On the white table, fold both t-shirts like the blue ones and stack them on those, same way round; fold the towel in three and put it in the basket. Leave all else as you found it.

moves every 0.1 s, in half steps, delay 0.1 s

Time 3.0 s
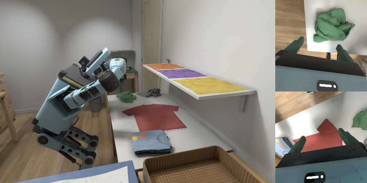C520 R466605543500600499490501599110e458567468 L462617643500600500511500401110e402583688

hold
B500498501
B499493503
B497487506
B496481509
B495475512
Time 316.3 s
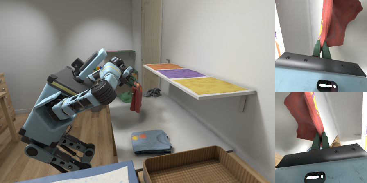C520 R496591511574567510568427494008e458572430 L498591542572567482433574506007e437574624

R518496503497486490500 L501496506497486490500
R518494503499486492500 L501496506500484490500
R518496503500486490500 L502496504500486490500
R516498502500486490500 L502498504499486492500
R516498502499488492500 L499498504499486492500
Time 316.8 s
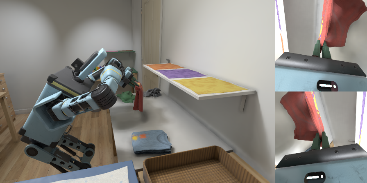C520 R500590512577561519561421503008e458575426 L499590543579560491439579497007e437573622

R515496504499488492500 L499496504501488493500
R515498504499488492500 L500496503499488494500
R509498502
L500500500500498497500
hold
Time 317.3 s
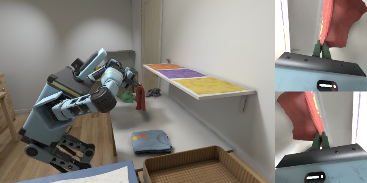C520 R503590513578557525557418508008e458577424 L499590544582557497443582492007e438571620

hold
hold
hold
hold
hold
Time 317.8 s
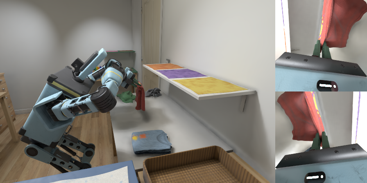C520 R503590513578557525557418508008e458577424 L499590544582556497444582492007e438571620

hold
hold
hold
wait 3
B500497499
B501492497
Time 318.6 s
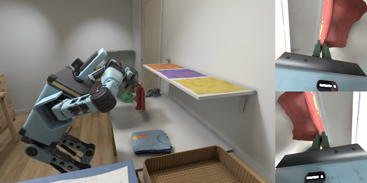C520 R503590513578557525557418508008e458577423 L499590544582556497443582492007e438571620

B501487496
B502483495
B502479493
B502474491
B503471490
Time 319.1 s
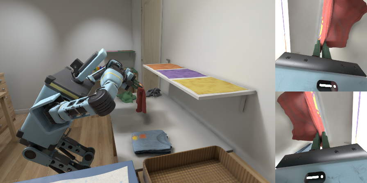C520 R505590499579557523557418507008e458577411 L501590530582556495443582493007e442571608

B503469490
B503467489
R500500500 B503465489
B503463488
B503463488
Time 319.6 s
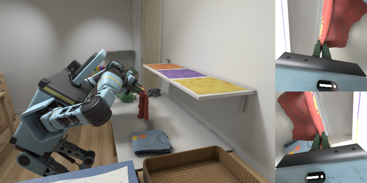C520 R508590474580557520557418504008e457577388 L505590505582556492443582496007e449571586

B503463488
B503465488
B503466489
B503469490
B503471490
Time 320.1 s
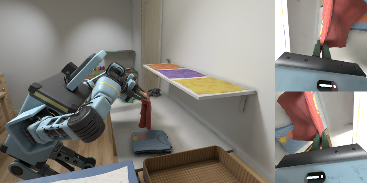C520 R509590448581557516557418501008e454577365 L508590480582557488443582499007e456571562

B502474491
B502478493
B502482494
B501486495
B501491497
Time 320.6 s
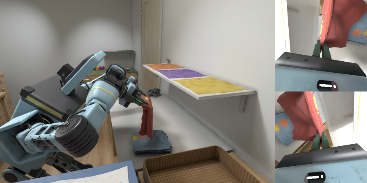C520 R509590433581557514557418500008e452577351 L509590464581557486443582500007e459571548

B500496499
hold
hold
hold
hold
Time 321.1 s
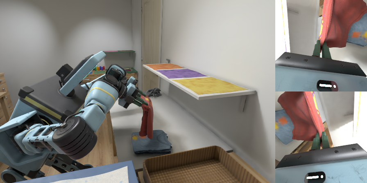C520 R509590432581557514557418500008e452577350 L509590463581556486443582500007e459571547

hold
hold
hold
R500500500 L500500500
hold
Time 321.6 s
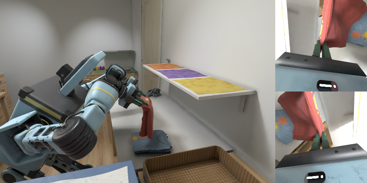C520 R509590432581557514557418500008e452577350 L509590463581557486443582500007e459571547

R507500498 L506500499500498500500
R518500496498498499500 L512500497
R524500496498496499500 L518500496500496500500
R525500494501496498500 L520500498500496497500
R526500495501496498500 L520500498500496497500
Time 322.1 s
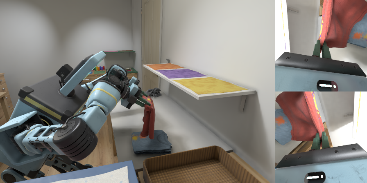C520 R514590431581557516557418501008e452578349 L513590462582556488443582499007e460572545

R526500495500496497500 L521500496500496500500
R528502496500496497500 L521502496500496500500
R528502496498496499500 L522502497500494497500
R530500498498496499500 L524502498500494497500
R530500498501496498500 L524500498500496497500
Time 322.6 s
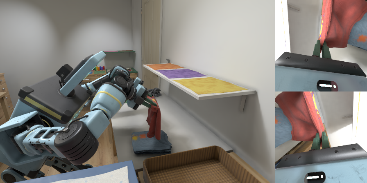C520 R522590430581556519556417504008e453581349 L519591461583556491444583497007e462573542

R530502498501494498500 L526500500500496497500
R530502498500494497500 L526502500500494500500
R531502499500496497500 L527504501500494500500
R533504500500496497500 L527504501500494497500
R533504503500496497500 L529504502e502498491
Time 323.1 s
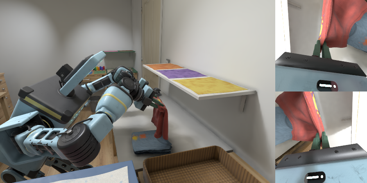C520 R530591430581555523555417506008e455583350 L526591461584555495445583494007e464574538

R534504501500496497500 L530502503500496497500
R534502501500496497500 L532502504500496497500
R538504504500498497500 L535506504
R542506505500500497500 L539506505500500497500
R545506504501500496500e508500516 L542506507501500496500
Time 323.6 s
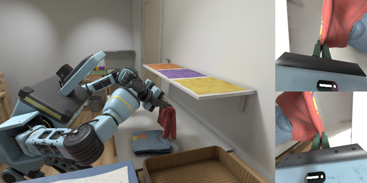C520 R540592431581553525553416507008e457586354 L536593462585553497447584493007e465575536

R542508505501500496500e508502516 L542506507501500496500
R539508502499502494500 L541508506
R533512503 L536510505498500496500
R528512504500500497500 L529512505499500494500
R519514502500500497500 L518516503
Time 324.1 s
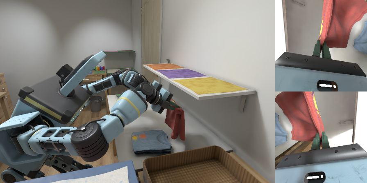C520 R550595433582551525551414507008e460587359 L546595464586551497449586493007e467579535

R508518499501500496500 L509518502
R500526500 L500524500
R497534498 L496534499
R494534498 L493534499e501512508
R488530499499500502500 L489530501e501506506
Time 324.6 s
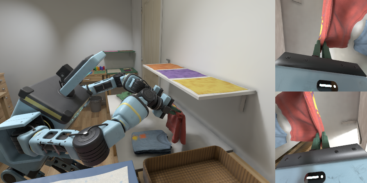C520 R551603433583550525550413506008e460592358 L547603464586550497450586494007e467583536

R482524497 L482524501
R477522497 L476522499499500502500
R472522496 L472520496
R472522494499500502500 L472520496
R474520495 L472522496500498503500
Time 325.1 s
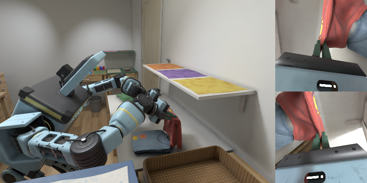C520 R544609432583551525551414507008e458595353 L540609463586551497449586493007e467584538

R477520497499500502500 L474522498
R478520496 L477520497
R477520497500500503500 L478518498499500502500
R477520497 L478518498
R480518497499500502500 L478518498500500503500
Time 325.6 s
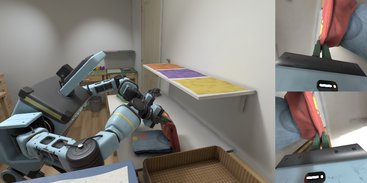C520 R538615431581552525552415507008e457597349 L534615462585552497448585493007e468586539

R481518498 L478518498e500500500
R482516497499500502500 L481516498e500500500
R481516495 L481514498499500502500e500504503
R482516497499500502500 L481516498e500506503
R488510499499500502500 L488510499e501504498
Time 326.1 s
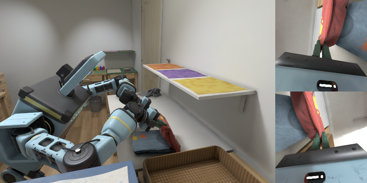C520 R532620430581554525554416507008e455599347 L528619461584554497446584493007e468587539

hold
hold
L499502502
hold
hold
hold
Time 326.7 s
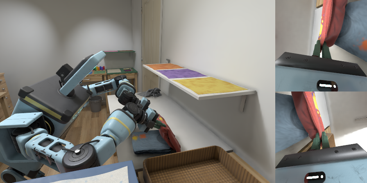C520 R532620430580554525554416507008e455599347 L528620461584554497446584493007e468588539

hold
R491500498 L491500498
R482502497 L481500498499498502500
R478502496500502500500 L477502497
R477504497499502502500 L477502497
R477504497 L477504497
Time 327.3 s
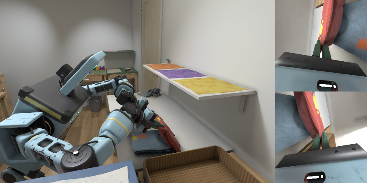C520 R528620430580554524554416507008e454599345 L524620461584555497445583492007e468588539

R475506496 L476506499499500502500
R475508496 L474508498
R475508496500500503500e493496489 L474508498500500503500e500494497
R475510496e493494492 L477510497
R475510496498500503500 L477510497500498503500
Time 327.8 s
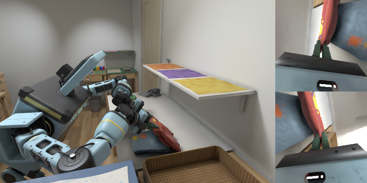C520 R521622429580556524556417507008e452599342 L517622460583556497444583493007e468587539

R478514496 L477512497
R478516496500500503500 L476516499499500504500
R480518497500500503500 L478516498
R480518497499500504500 L480516497
R481518498 L481518498499500502500
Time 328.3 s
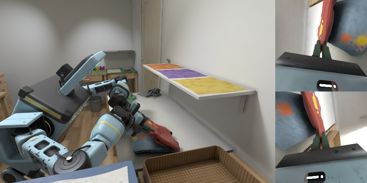C520 R515626428578558524558419507008e451601340 L511626459582558497442581492007e468589538

R484518498499500502500 L483520499499500504500
R484518498499500502500 L484518501
R487516497499500502500 L486514499
R492510497 L491510498
hold
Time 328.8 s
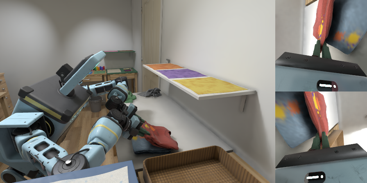C520 R511631427577559524559420508008e450603339 L507631459580559496441580492007e469591537

R500500500
hold
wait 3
R496502499 L497502500499498502500
R494506498 L493506499
R492508497499500502500 L490508500
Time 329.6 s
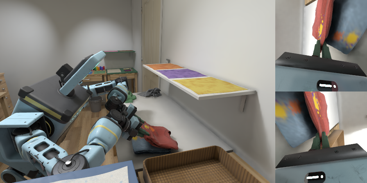C520 R510631427577559524559420508008e450603339 L506631458580560497440580491007e469591537

R491508498 L490508500
R491508498 L490506500
R493508499 L491508498
R493508499 L493508499500500503500
R491508498499500502500 L492508501
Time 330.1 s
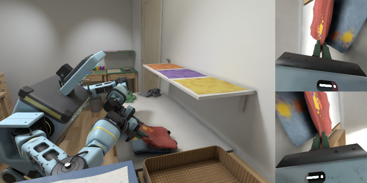C520 R508633427576560524560420508008e450604338 L504634458580560497440579492007e469592536

R491508498 L492508501
R491508498 L493508499
R492510497 L493508499
R492510497 L490508500
R493508499499500502500 L490508500499500502500
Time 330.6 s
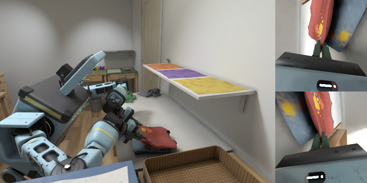C520 R506636427576561524561421508008e449605337 L502636458579561497439579492007e470594536

R493508499 L493508499
R493508499 L493508499
R492508497500500503500 L491508498
R492508497 L492508501499500502500e500498497
R493508499e500496500 L492508501
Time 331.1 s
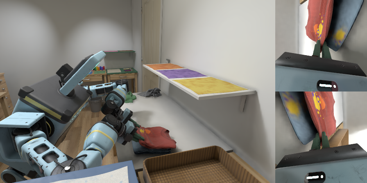C520 R503638426575562524562422508008e449607337 L499638457579561496439578492007e470595535

R493508499 L493508499500500503500
R493506499499500502500 L493508499
R492512497 L492510501
R491510498 L490508500499498502500
R491508498499500502500 L491508498
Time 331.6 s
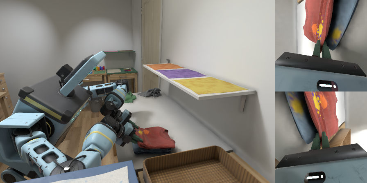C520 R501641426574563524563423508008e448607336 L497640457578563496437578492007e470595534

R493508499 L493508499500500503500
R493510499 L493510499
R494510498499500502500 L493508499499500502500
hold
hold
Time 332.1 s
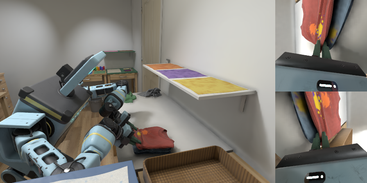C520 R499643426573564524564423509008e448608336 L495642457577564496436577492007e471597534

R496502499 L494504501
R491502498502502501519 L493506499500500500520
R496496499 L497500500
R503490500500500500525 L502490501499500502519
R497490500 L497492500500500503500
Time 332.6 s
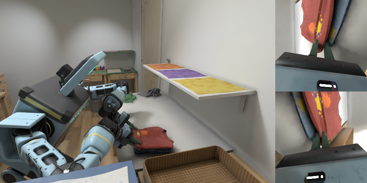C520 R499642426573564523564424507008e448607336 L495642457577563496437577491032e471597534

R486492499500500500529 L488492499502500501504
R480492497 L478492496500500500500
R477492497499500502505 L475492496
R472494496 L474494498499500502500
R472494496500500503500 L472494496500500503503
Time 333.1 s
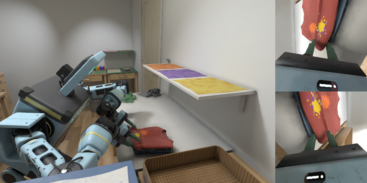C520 R494640425573564523564424508038e447606335 L490640456577564496436576491036e471596532

R472494496500500503500 L471494495500500503500e501484486
R474494498499500504500 L475494496500498503500e499474482
R480494500 L481494498499500504500e498474493
R488494499499500504503 L488494499501500506500e498478499
R496492499498500509500e500494497 L494490501499500507500e496476502
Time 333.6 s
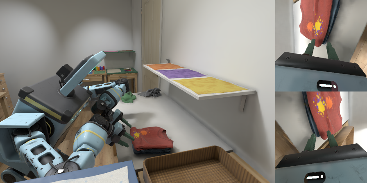C520 R487638424571566523567426508038e446605334 L483639456574567496433574491039e471590529

R497488500500500510500e502478504 L498488499498500509500e497476508
R497488500499500512500 L500486500499500512500e494484511
R500482500497500510500 L498484499499500512500e495488509
R500478500498500509500 L500480500497500510500
R498480499500500510500 L502480501498500509500
